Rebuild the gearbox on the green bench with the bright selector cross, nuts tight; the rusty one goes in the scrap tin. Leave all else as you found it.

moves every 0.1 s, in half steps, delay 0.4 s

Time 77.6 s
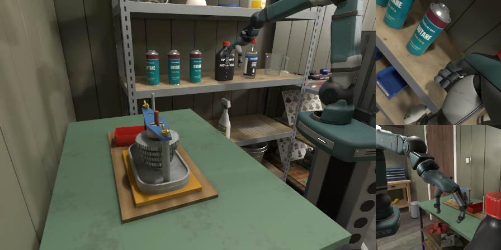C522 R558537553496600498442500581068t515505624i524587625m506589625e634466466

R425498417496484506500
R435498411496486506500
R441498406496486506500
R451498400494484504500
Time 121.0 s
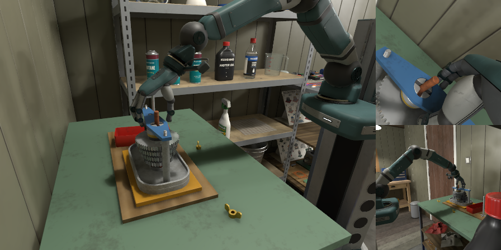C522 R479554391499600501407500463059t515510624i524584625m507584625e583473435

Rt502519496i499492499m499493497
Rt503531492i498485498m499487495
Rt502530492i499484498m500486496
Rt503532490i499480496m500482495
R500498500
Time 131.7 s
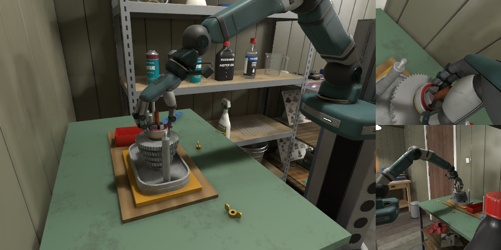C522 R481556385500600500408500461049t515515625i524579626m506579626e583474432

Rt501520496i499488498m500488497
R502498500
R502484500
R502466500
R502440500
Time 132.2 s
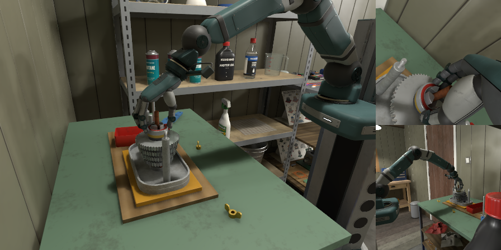C522 R481556385500600500408500461047t515516624i524579625m506578625e583474432

R504422502
R514422508
R530440516
R552482526
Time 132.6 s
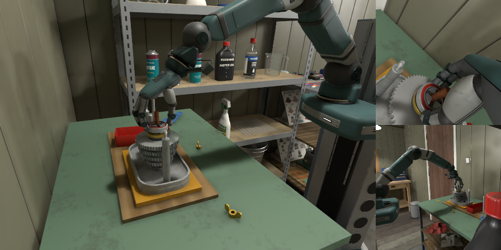C522 R481553385500600500408500461047t515516624i524578625m506578625e584473433

R568524535500502500500
R580546539
R584550541
R584554543
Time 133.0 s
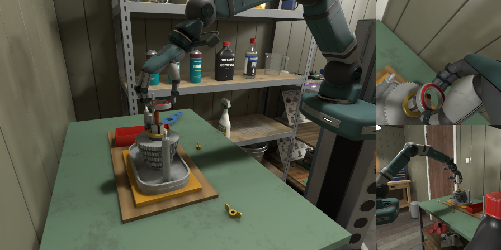C522 R485538387500600500408500461047t515516624i524578625m506578625e589467435

R582558543500502498500
R578566539500502498500
R570572535
R556582530
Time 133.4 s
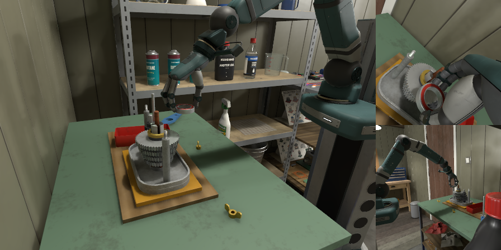C522 R501546395499600500408499462047t515516624i524578625m506578625e601457440

R542592522500502498500
R524598512
R508594506
R502576502
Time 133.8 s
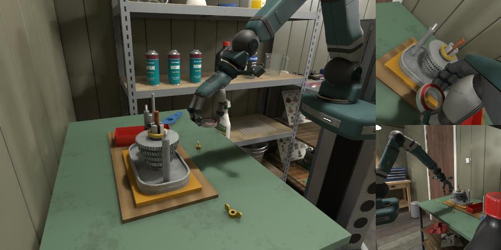C522 R518560404499600500407499463047t515516624i524578625m506578625e608453444

R500552500
R500528500
R500512500
hold
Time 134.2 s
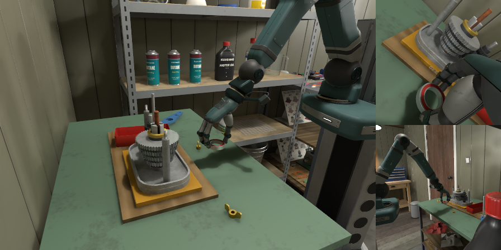C522 R523581407500600500407500464047t515516624i524578625m506578625e599458440

hold
hold
R498512500498502502500
R496522500496504502500
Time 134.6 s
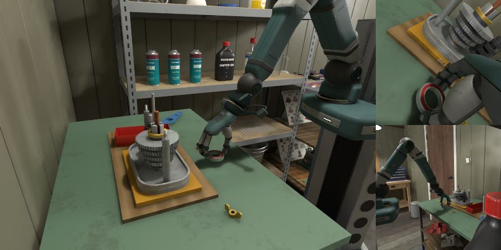C522 R524588407500600500407500464047t515516624i524578625m506578625e594462438

R498524500496504502500
R500518502
R500508502
R500502500
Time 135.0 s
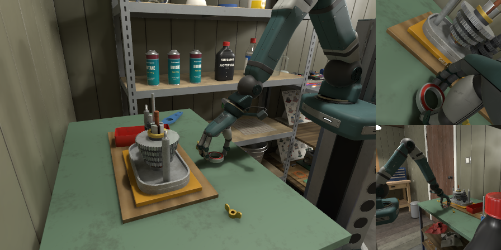C522 R523590407500600499406499465047t515516624i524578625m506578625e593463438

hold
hold
R500502500t502515498i499492499m500491498
Rt501505500i500497500m500497500
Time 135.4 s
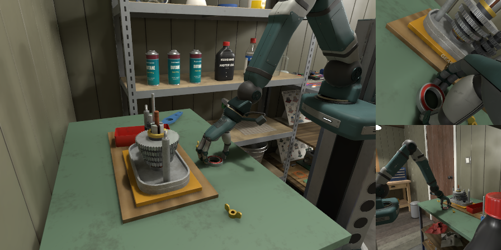C522 R523593407499600498406498466047t515516624i524578625m506578625e590465437

Rt500499500i500501500m500501500
R500496500t500497500i500503500m500503500
R500476500t500495500i500505500m500505500
R500454500t500494500i500507500m500507500
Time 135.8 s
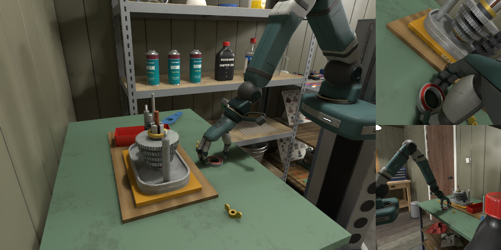C522 R523594407499600498406498466047t515515624i524578625m506578625e590465437

R500434500i500504500m500505500
R500424500t500498500m500502500
R496418498
R490416496
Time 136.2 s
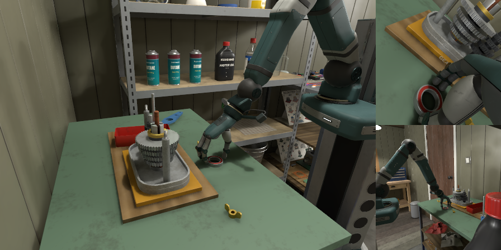C522 R523590407499600498406498466055t515511624i524582625m506582626e592464438

R480412490
R468410484
R454414478500498500500
R440420472502496500500
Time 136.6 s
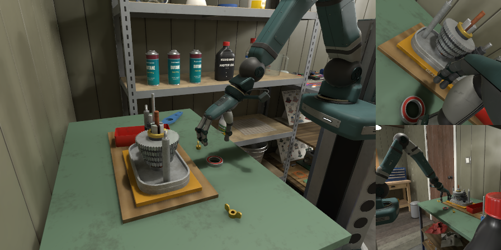C522 R522574406499600498406498466062t515508624i524585625m507585626e602456442

R430430463
R424440459500498498500
R418448459502498500500
R416452459502496500500
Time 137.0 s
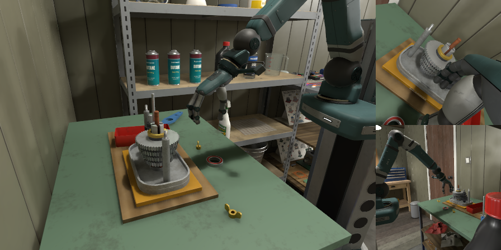C522 R514554402499600498406498465062t515508624i524585625m507585626e609453444

R426458461
R434464465500498502500
R442480470500498502500
R450498474
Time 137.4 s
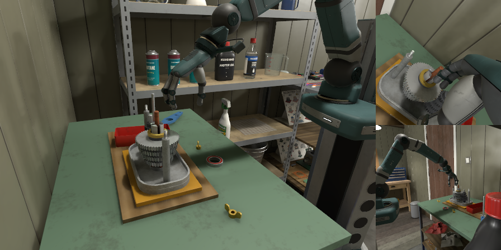C522 R498542394500600499407500463062t515508624i524585625m507585626e601457440

R470520484
R490530496
R500524502
R502512502
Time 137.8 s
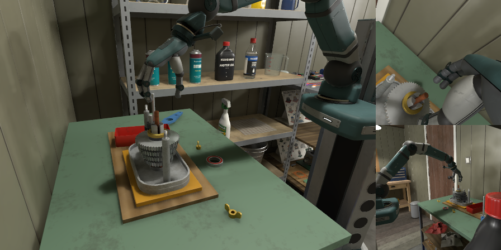C522 R484536386500600500408500461062t515508624i524585625m507585626e590466435

R500504500
hold
hold
R500526500
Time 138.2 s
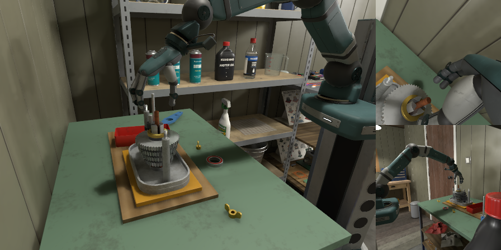C522 R481541385500600500408500461062t515508624i524585625m507585626e586470434

R500552500
R500568500
R500568500
R500554502
R500536502
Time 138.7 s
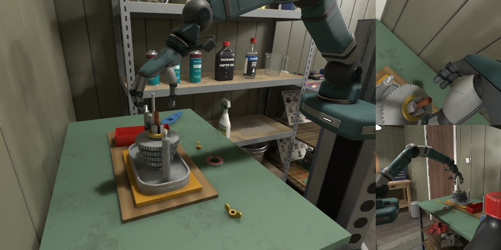C522 R481543385500600500408500461062t515508624i524585625m507585626e586470433

R500516500
hold
hold
hold
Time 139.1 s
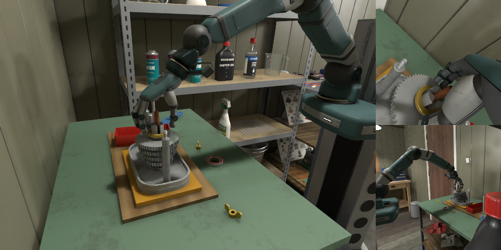C522 R481557385500600500408500461062t515508624i524585625m507585626e583474432

Rt500512500i499488500m500488500
R500502500
Rt500512500i500488500m500488500
Rt501500500i500501500m500500499
Rt501507499i499499499m500498498
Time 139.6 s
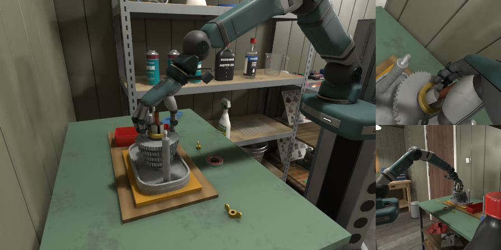C522 R481559385500600500408500461062t515508624i524585625m507585626e582474432

Rt501513498i499496499m500495498
Rt501513498i499494499m500494498
Rt501515497i499490499m500490498
hold
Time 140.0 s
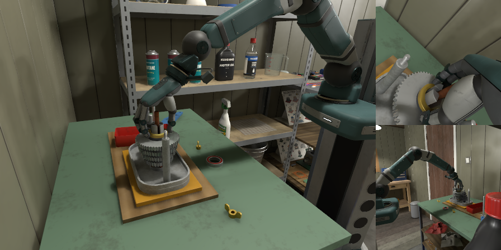C522 R481559385500600500408500461048t515515625i524578626m507578626e582474432

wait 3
R500484502
R500464502
R502438500
R504418500
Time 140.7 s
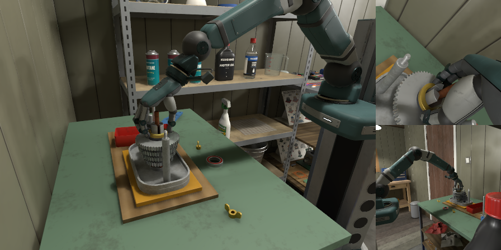C522 R481559385500600500408500461046t515517624i524577625m507578625e582474432

R512414506
R522426512
R548464524
R572504537
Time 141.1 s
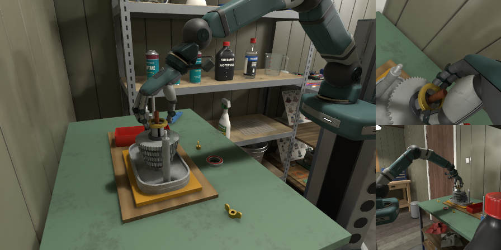C522 R481550385500600500408500461046t515516624i524577625m507577625e584472433

R586528543
R590540545500502498500t500516498
R590546545
R588552545
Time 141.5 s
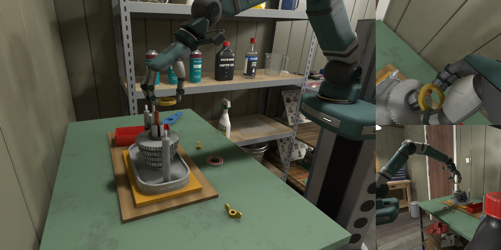C522 R489538389500600500408499461046t515516624i524577625m507577625e591465436

R582562543500502498500
R572574537
R554586528
R536598520
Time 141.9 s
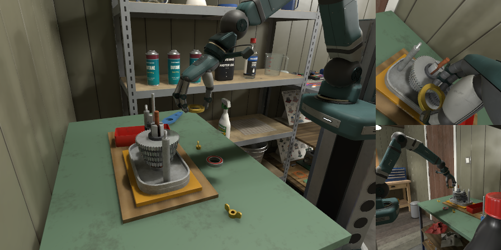C522 R508547399499600500407499462046t515516624i524577625m507577625e605455442

R518602510
R506598502
R500578500500500500500
R500556502
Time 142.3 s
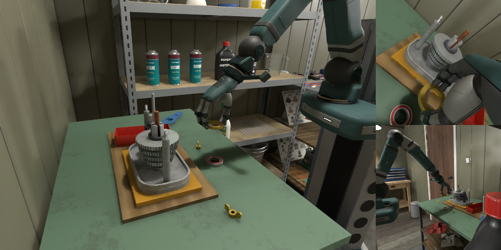C522 R522564406500600500407500464046t515516624i524577625m507577625e610452444

R502530502
R500514500
hold
hold
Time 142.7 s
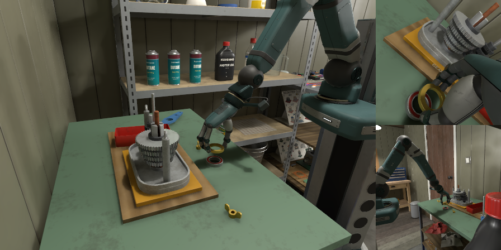C522 R523584407500600500407500464046t515516624i524577625m507577625e598459440

hold
R500510498
R498522498
R498524498
R498518500
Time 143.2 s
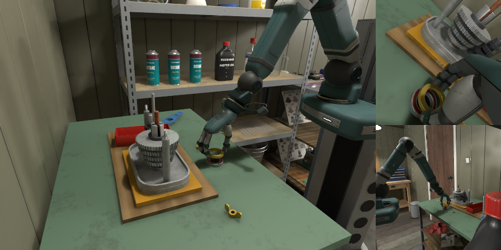C522 R523587407500600500407500464046t515516624i524577625m507577625e595461439

R500510500
hold
hold
R500500500t501513498i500494499m500494499
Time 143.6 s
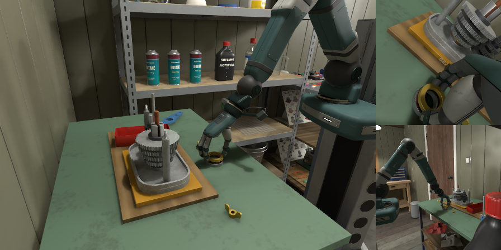C522 R523590406500600500407500463046t515516624i524577625m507577625e593463438

Rt500504500i500498500m500498500
Rt500499500i500501500m500501500
R500494500t500497500i500503500m500503500
R500474500t500495500i500505500m500505500
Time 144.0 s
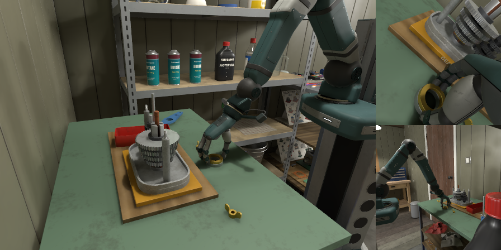C522 R523592406500600500407500463046t515516624i524577625m507577625e592464437

R500450500t500484500i500517500m500517500
R502430500t500481500i500520500m500519500
R500420500i500515500
R498416500t501494499
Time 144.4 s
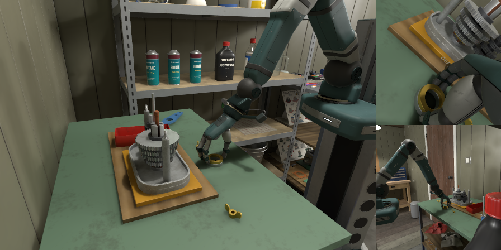C522 R523591406500600500407500463050t515514625i524578625m507579625e592464437

R494414498
R484408492500498502500
R472406486502496504500
R456410478502494504500
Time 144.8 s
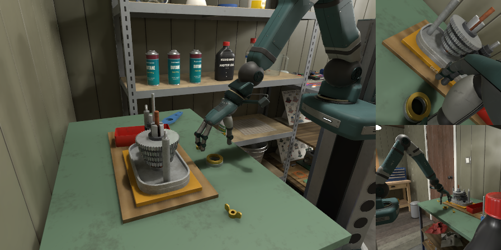C522 R523577406500600500407500463087t514496625i524598626m507597626e601457441

R440420470502494506500
R422438461502494508500
R412452455502492510500
R410464453502492510500
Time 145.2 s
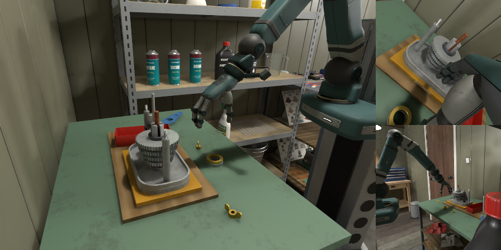C522 R520558405498600500408499462089t515495624i524599626m507599625e611452445

R414470455502492510500
R428480463500494510500
R448490474500496508500
R468502484500496506500
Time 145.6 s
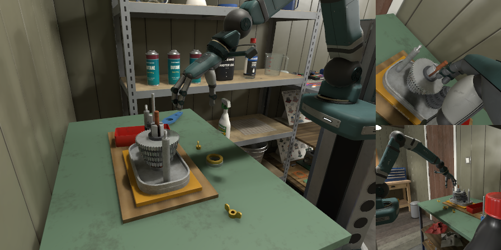C522 R504543397493600502410494457089t515495624i524599626m507599625e606455442

R482514490
R490516496
hold
hold
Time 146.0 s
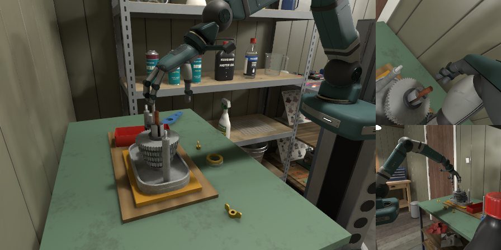C522 R488538389487599502412490453089t515495624i524599626m507599625e595461437

hold
R500520500
R500542500
R500564500
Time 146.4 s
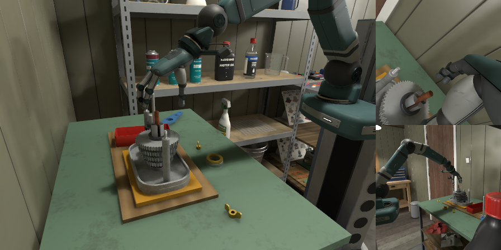C522 R485541387486599502413489452089t515495624i524599626m507599625e593463436

R500574502
R500568502
R500552502
R500536500
